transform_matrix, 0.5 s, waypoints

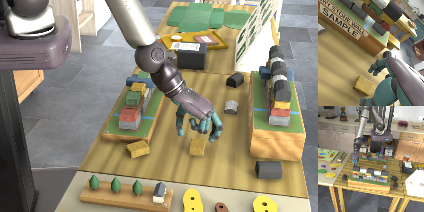R 498 -310 50, 0 1 -100, 96 -29 0, 63, tips 15 8 124, 24 86 126, 6 86 125, -10 40 66, -21 39 60. Base. Camera 332 -1174 627, 7 87 -49, 100 -8 0
matrix: 0.287 0.958 -0.001 0.498 0.958 -0.287 0.007 -0.310 0.007 -0.003 -1.000 0.050; gripper: 0.063; thumb: 0.015 0.008 0.124; index: 0.024 0.086 0.126; middle: 0.006 0.086 0.125; ring: -0.010 0.040 0.066; little: -0.021 0.039 0.060
base: 0.000 0.000 0.000

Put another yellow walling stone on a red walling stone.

matrix: 0.287 0.958 0.002 0.501 0.958 -0.287 0.004 -0.312 0.005 0.001 -1.000 0.040; gripper: 0.057; thumb: 0.015 0.013 0.124; index: 0.024 0.082 0.126; middle: 0.006 0.081 0.125
